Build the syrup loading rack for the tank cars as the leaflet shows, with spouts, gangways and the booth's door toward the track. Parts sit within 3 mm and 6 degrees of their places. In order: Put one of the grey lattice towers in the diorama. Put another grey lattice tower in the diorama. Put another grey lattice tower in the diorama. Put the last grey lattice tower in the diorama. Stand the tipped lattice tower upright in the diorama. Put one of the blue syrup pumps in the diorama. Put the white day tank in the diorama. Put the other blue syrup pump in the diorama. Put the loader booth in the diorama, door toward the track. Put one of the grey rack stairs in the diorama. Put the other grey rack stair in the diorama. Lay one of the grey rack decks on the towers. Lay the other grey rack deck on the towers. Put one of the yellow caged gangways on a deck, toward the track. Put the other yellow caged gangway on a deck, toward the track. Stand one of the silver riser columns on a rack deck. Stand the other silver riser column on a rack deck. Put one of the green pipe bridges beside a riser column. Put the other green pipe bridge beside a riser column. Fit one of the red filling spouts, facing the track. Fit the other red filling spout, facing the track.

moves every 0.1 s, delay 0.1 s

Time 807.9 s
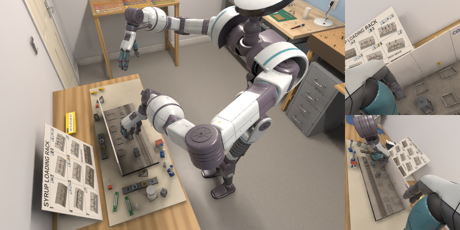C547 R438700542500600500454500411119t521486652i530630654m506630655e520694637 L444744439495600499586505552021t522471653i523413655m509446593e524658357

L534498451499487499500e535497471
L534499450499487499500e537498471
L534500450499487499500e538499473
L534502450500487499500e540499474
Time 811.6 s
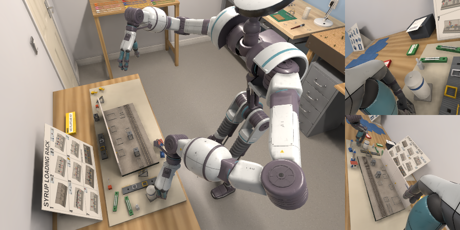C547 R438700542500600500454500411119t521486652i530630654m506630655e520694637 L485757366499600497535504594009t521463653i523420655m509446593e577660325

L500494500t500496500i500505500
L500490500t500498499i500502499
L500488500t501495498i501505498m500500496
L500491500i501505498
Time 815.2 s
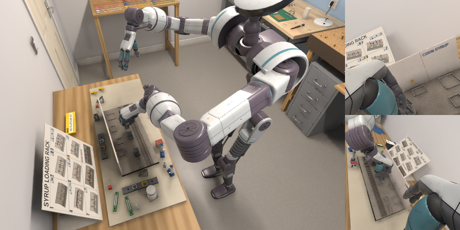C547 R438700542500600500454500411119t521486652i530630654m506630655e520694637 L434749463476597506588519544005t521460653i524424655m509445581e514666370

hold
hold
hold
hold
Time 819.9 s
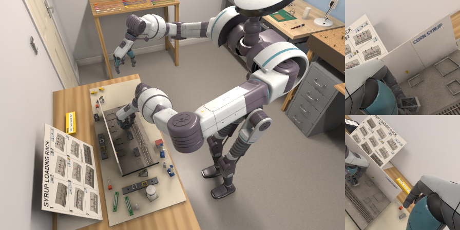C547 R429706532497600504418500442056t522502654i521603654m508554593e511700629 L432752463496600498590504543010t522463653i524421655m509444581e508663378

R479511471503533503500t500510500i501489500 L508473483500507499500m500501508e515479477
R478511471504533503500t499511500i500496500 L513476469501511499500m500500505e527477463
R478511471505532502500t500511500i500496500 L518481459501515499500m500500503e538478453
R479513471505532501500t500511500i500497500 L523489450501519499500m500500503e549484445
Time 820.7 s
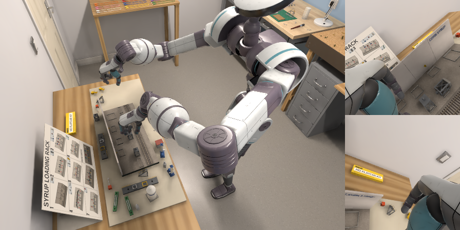C547 R411715511502599514403498524025t521525653i522588654m508554593e486713587 L443738437496600499599504510018t522469653i523415655m509445591e533649349

R488505490503516500500t500503500m500500501e469434504 L512497475501511499500
R488507488502516499500e471436496 L513499473500511499500
R487507485501517499500e474440487 L513498469500512499500
R487505484501517500500e477445480 L514498467501512499500
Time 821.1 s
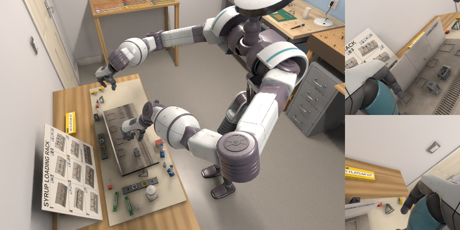C547 R407718507505598518411496546021t522528653i523586654m509554593e474689587 L448737427497600500600503494018t522469653i523415655m509446593e545646340

R486507483501519499500e478448470 L516498464501513499500
R484509480502523498500e477448456 L520496457500517499500
R481510478502527498500e480452446 L522495451500520499500
R481508478502526499500e485463444 L521493451501519499500
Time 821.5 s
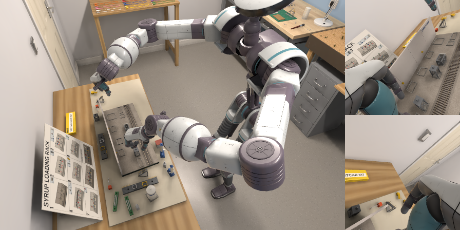C547 R401722500511598518427496568021t522528653i523586654m509554593e464668575 L454736412498600500597502474018t522469653i523415655m509446593e560642332

R482508480502523499500e490474447 L520493454501517499500
R484509483502521498500e493482449 L519490458500516498500
R485510484502520498500e496488450 L517486462500516498500
R487509486501518499500e498494454 L513478470500513499500
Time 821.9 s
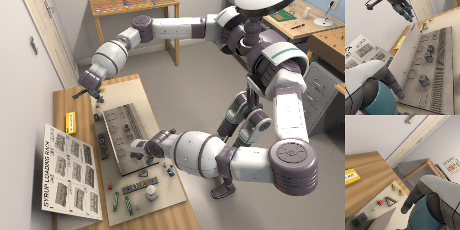C547 R394725493519597516454495589021t522528653i523586654m509554593e459656553 L462733393498600500587501451018t522469653i523415655m509446593e576637326

R490511487501515499500e501498461 L510474478500509499500
R494508492501509500500e501500476 L506472488500505499500
Re500500490 L503473496
L501483500
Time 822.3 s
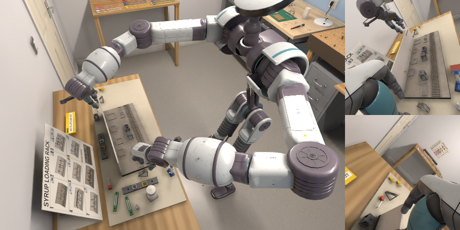C547 R390729487524596513474494596021t522528653i523586654m509554593e458655537 L466723383498600500580501440018t522469653i523415655m509446593e586637324

hold
L500500501
L500501500500500499500
hold
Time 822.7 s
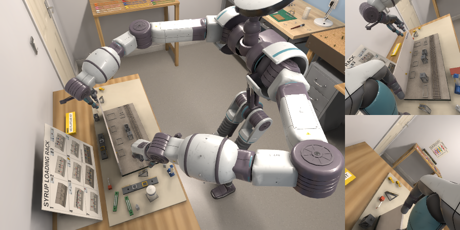C547 R390729488524596513474493596021t522528653i523586654m509554593e458655537 L467719383499600500580501439018t522469653i523415655m509446593e587636324

hold
hold
R497512502e501498494
R493525502500501500500e501498487
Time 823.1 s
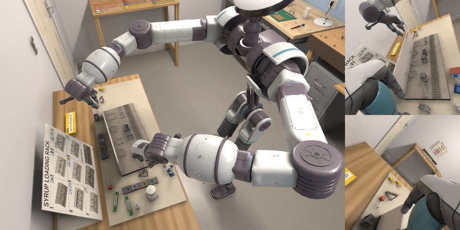C547 R390729488524596513474493596021t522528653i523586654m509554593e458655537 L466719383500600500580500439018t522469653i523415655m509446593e587636324

R490536503500502500500e502504482
R489539502e502514482
R489536502499502500500
R490533503
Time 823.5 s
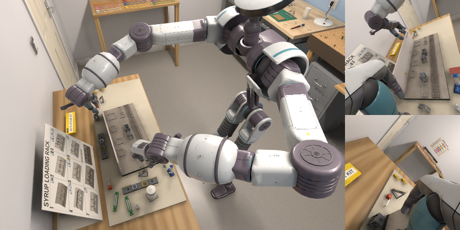C547 R386741489524596512476494597021t522528653i523586654m509554593e459657531 L467719383500600500580500439018t522469653i523415655m509446593e587636324

R492530503
R494525502500501501500
R496519501
R498516501
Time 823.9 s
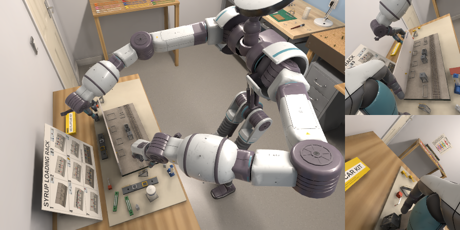C547 R383753490525596511478494597021t522528653i523586654m509554593e460665525 L466719383500600500580500439018t522469653i523415655m509446593e587636324

R498509500
hold
hold
hold
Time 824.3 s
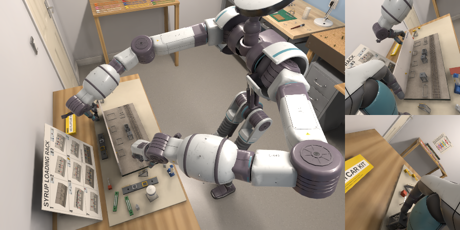C547 R382757490524596511478494597021t522528653i523586654m509554593e461669523 L466719383500600500580500439018t522469653i523415655m509446593e587636324

hold
R500501500t500502500i500498500
Rt500504500i500496500
R500501500500499500500
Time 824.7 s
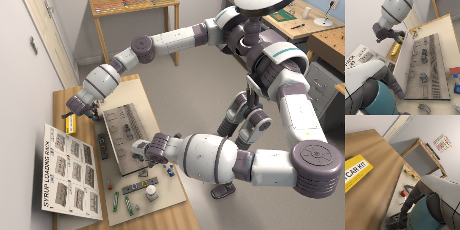C547 R382758490524596511478494597020t522529653i523585654m509554593e461669523 L466719383500600500580500439018t522469653i523415655m509446593e587636324

R500500500t500504500i501496500
Rt500503500i501496500
Rt499503500i500496500
Rt500503500i500496500
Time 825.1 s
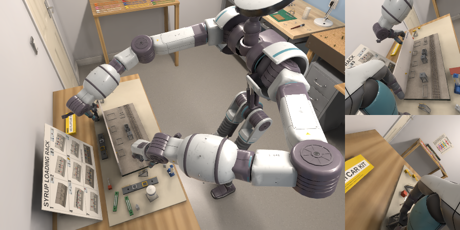C547 R382758490524596512477494597013t522534653i524580655m509554593e461669523 L466719383500600500580500439018t522469653i523415655m509446593e587636324

Rt500503500i500496500
R500497500t500503500i500496500
R500494500t500503500i501496500
R500489500t500499500i500501500 L500500500
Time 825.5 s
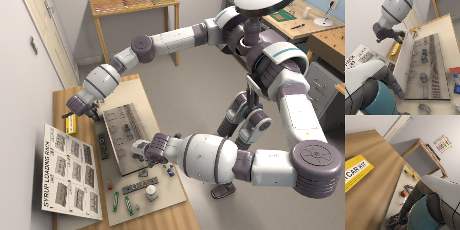C547 R382757490524596512477494597008t522537653i524576655m509554593e461668523 L466719383500600500580500439018t522469653i523415655m509446593e587636324

R500488500t500503499i500497499m500500499
R500491500t500504499i500496499m500499496
R500496500
Rt501504499i501496499m500500496
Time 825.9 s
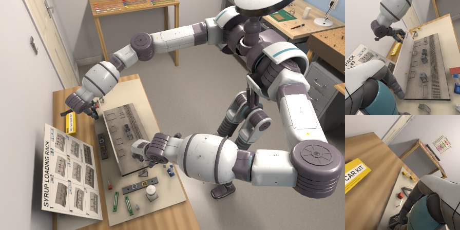C547 R382753490524596512477494597007t521537653i524575655m509554591e460666525 L466719383500600500580500439018t522469653i523415655m509446593e587636324

Rt501505499i501495499m500500496
Rm500500496
R500493500t500505499m500500496e499492500
R500480500m500500496
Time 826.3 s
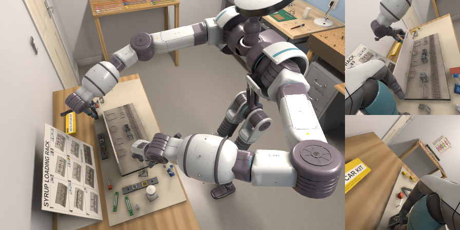C547 R382753490524596512477494597006t522538653i524575655m509554586e460666525 L466719383500600500580500439018t522469653i523415655m509446593e587636324

R500465500
R501456500500499500500m500501497
R504450500501496500500e497467518
R508444501501491501500e496457526
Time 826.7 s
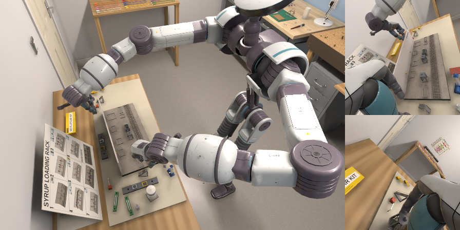C547 R382739490523597512476494597007t521538653i524575655m509555582e459658528 L466719383500600500580500439018t522469653i523415655m509446593e587636324

R514448501501483502500e499446534
R522462502501474503500e502448543
R528479503501469504500e504459548
R530493504500467504500e505472551
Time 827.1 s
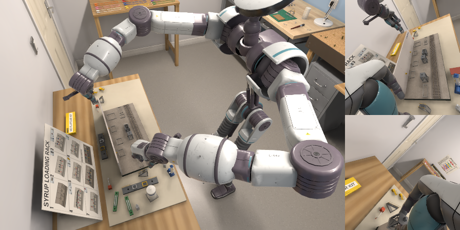C547 R388721490515597519451490587007t521538653i524575655m509555581e459639541 L466719383500600500580501439018t522469653i523415655m509446593e587635324

R529501505500467503500e506480549
R528505505499468504500e507491550
R528509504498468504500e508499551
R528512505498467504500e510501551
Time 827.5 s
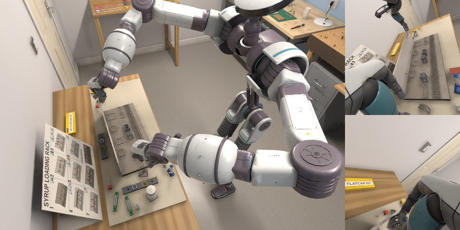C547 R399722492499597523418486556007t521538653i524575655m509555581e462630561 L466719383500600500580501439018t522469653i523415655m509446593e587636324

R527514505497467503500e512500550
R527516506496468503500e514503550
R526519506496469503500e515507549
R524520506496470503500e516511547
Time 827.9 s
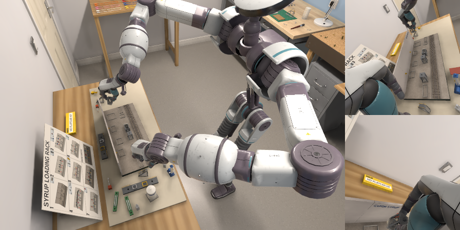C547 R410727493485598517403483515007t521538653i524575655m509555581e466630580 L467719383500600500580501439018t522469653i523415655m509446593e587636324

R521523505496473502500e517520547
R519527505496475501500e517529544
R515531504496480501500e515537538
R510534504497486501500t502505499e510536525
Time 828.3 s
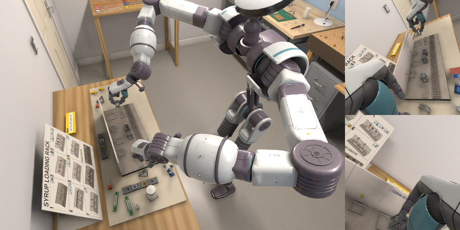C547 R419736494478597506404480479007t521538653i524575655m509555581e473637598 L466719383499600500580501439018t522469653i523415655m509446593e587635324

R504534502498493500500e504528511
R499529501498497500500e501518502
R499522500
R500512500
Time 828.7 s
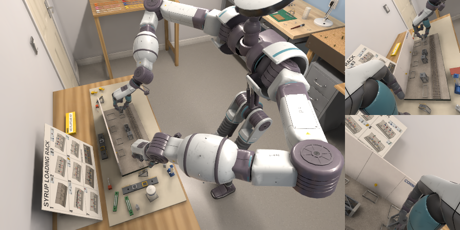C547 R421749495477597502407479470007t522538653i524575655m509555581e475648603 L466719383499600500580500439018t522469653i523415655m509446593e587636324

R500503500500500500500
hold
hold
R500502501
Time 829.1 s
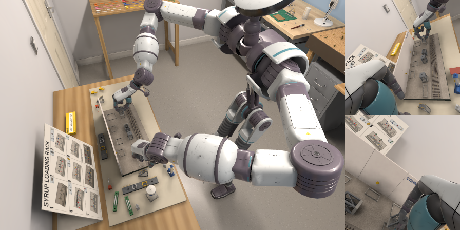C547 R421750495478597501407479470007t522538653i524575655m509555581e475649603 L466719383500600500580500439018t522469653i523415655m509446593e587635324

R500504501
R500506501
R500507500
R500506500
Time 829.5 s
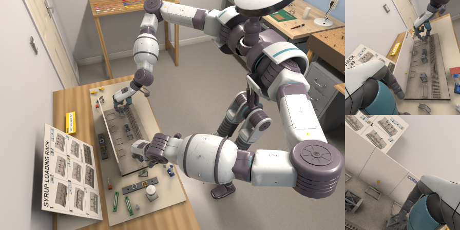C547 R421752495478597502407479470007t522538653i524575655m509555581e475650603 L466719383500600500580500439018t522469653i523415655m509446593e587636324

R500505500
R500502502
R500501503
R501500504
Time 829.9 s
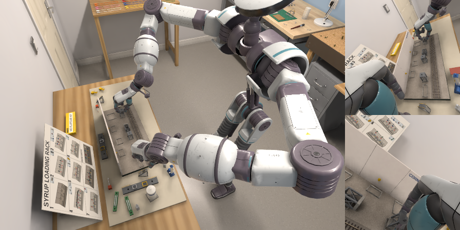C547 R421754495478597502407479470007t522538653i524575655m509555581e475652603 L466719383500600500580500439018t522469653i523415655m509446593e587636324

R502500502501499499500
R501500498506499497500
R498501494511500495500e486484473
R497502490515500494500
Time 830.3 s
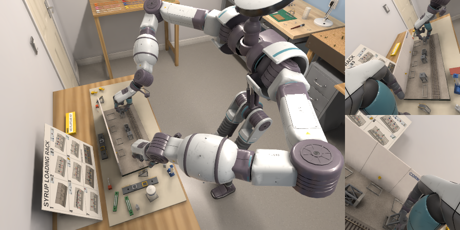C547 R422754496480598506407483469007t522538653i524575655m509555581e475651603 L467719384500600500580500439018t522469653i523415655m509446593e587636324

R496502489515500494500
R498501493511500496500
hold
hold
